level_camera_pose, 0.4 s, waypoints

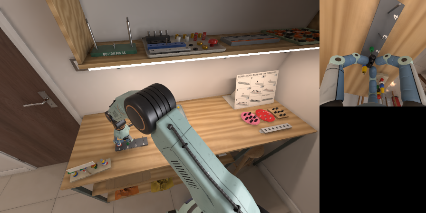R -223 692 382, -1 100 0, 9 0 -100, 18, tips 0 -19 132, 13 7 133, -15 9 132. Base. Camera 774, 0 71 71, 100 0 0
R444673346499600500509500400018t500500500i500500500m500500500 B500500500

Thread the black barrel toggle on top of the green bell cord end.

R444675346499600500509500400003t500503499i499498499m502498499
